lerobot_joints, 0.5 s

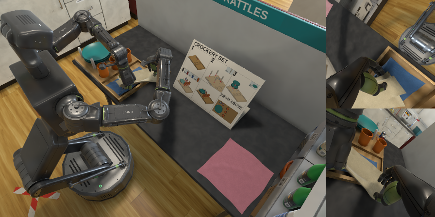R joints 76 31 -67 83 94 -72 -30, 529 -64 888, -1 0 -100, 22 98 0, 32, tips 15 23 124, 21 70 125, 4 70 126, -13 70 122, -27 73 109. L joints 97 16 -100 107 93 -72 -9, 369 3 846, 11 47 -88, 12 87 48, 22, tips 15 -28 124, 24 -65 125, 6 -65 125, -10 -40 66, -21 -39 60. Torso joints 324. Base. Camera 18 -760 1753, 37 44 -82, 76 -65 0
{"right_j1.pos": 75.6, "right_j2.pos": 31.1, "right_j3.pos": -66.5, "right_j4.pos": 83.3, "right_j5.pos": 93.9, "right_j6.pos": -72.0, "right_j7.pos": -29.9, "right_grip.pos": 33, "right_thumb_x.pos": 14.9, "right_thumb_y.pos": 23.4, "right_thumb_z.pos": 124.0, "right_index_x.pos": 21.2, "right_index_y.pos": 70.2, "right_index_z.pos": 125.3, "right_middle_x.pos": 4.0, "right_middle_y.pos": 70.0, "right_middle_z.pos": 125.7, "right_ring_x.pos": -12.7, "right_ring_y.pos": 70.5, "right_ring_z.pos": 121.7, "right_little_x.pos": -27.5, "right_little_y.pos": 72.8, "right_little_z.pos": 108.9, "left_j1.pos": 96.8, "left_j2.pos": 16.3, "left_j3.pos": -99.7, "left_j4.pos": 106.7, "left_j5.pos": 92.7, "left_j6.pos": -72.1, "left_j7.pos": -9.4, "left_grip.pos": 23, "left_thumb_x.pos": 15.3, "left_thumb_y.pos": -28.3, "left_thumb_z.pos": 124.4, "left_index_x.pos": 23.5, "left_index_y.pos": -64.7, "left_index_z.pos": 125.3, "left_middle_x.pos": 6.4, "left_middle_y.pos": -65.1, "left_middle_z.pos": 125.1, "left_ring_x.pos": -9.7, "left_ring_y.pos": -40.4, "left_ring_z.pos": 66.0, "left_little_x.pos": -21.3, "left_little_y.pos": -39.3, "left_little_z.pos": 59.7, "t1.pos": 323.9, "forward.pos": 0.0, "left.pos": 0.0, "turn_left.pos": 0.0}

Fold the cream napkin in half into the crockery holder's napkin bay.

{"right_j1.pos": 75.6, "right_j2.pos": 31.0, "right_j3.pos": -66.5, "right_j4.pos": 83.3, "right_j5.pos": 93.9, "right_j6.pos": -72.0, "right_j7.pos": -29.9, "right_grip.pos": 33, "right_thumb_x.pos": 15.0, "right_thumb_y.pos": 22.5, "right_thumb_z.pos": 124.2, "right_index_x.pos": 21.2, "right_index_y.pos": 70.5, "right_index_z.pos": 125.3, "right_middle_x.pos": 3.9, "right_middle_y.pos": 69.3, "right_middle_z.pos": 125.1, "right_ring_x.pos": -12.7, "right_ring_y.pos": 70.9, "right_ring_z.pos": 121.8, "right_little_x.pos": -27.4, "right_little_y.pos": 72.6, "right_little_z.pos": 108.9, "left_j1.pos": 98.4, "left_j2.pos": 13.8, "left_j3.pos": -101.3, "left_j4.pos": 108.2, "left_j5.pos": 88.8, "left_j6.pos": -73.4, "left_j7.pos": -8.1, "left_grip.pos": 21, "left_thumb_x.pos": 15.3, "left_thumb_y.pos": -29.3, "left_thumb_z.pos": 124.4, "left_index_x.pos": 23.5, "left_index_y.pos": -64.0, "left_index_z.pos": 125.8, "left_middle_x.pos": 6.5, "left_middle_y.pos": -64.3, "left_middle_z.pos": 125.6, "left_ring_x.pos": -9.9, "left_ring_y.pos": -40.3, "left_ring_z.pos": 65.9, "left_little_x.pos": -21.1, "left_little_y.pos": -39.3, "left_little_z.pos": 58.7, "t1.pos": 323.9, "forward.pos": 0.0, "left.pos": -0.1, "turn_left.pos": 0.0}
